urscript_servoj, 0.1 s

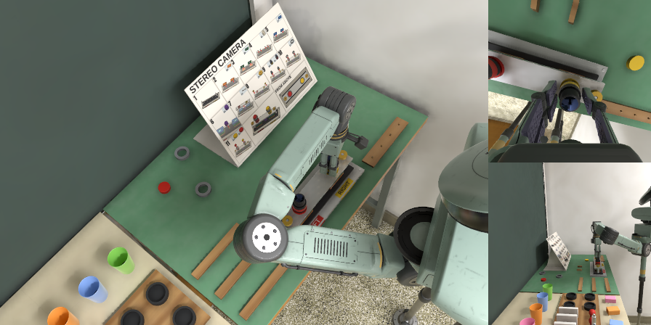R joints -30 110 71 128 62 92 78, 488 -219 925, 0 0 -100, 0 -100 0, 45. Torso joints 589. Base. Camera 323 447 2007, 30 -45 -84, -91 -40 -11
servoj([-0.5248, 1.9249, 1.2336, 2.2348, 1.0875, 1.6030, 1.3622])
rq_move(160)
set_torso([0.589])
set_base([0.000, 0.000, 0.0000])

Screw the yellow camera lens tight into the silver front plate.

servoj([-0.5235, 1.9201, 1.2309, 2.2344, 1.0885, 1.6076, 0.8780])
set_base([0.000, 0.000, 0.0001])
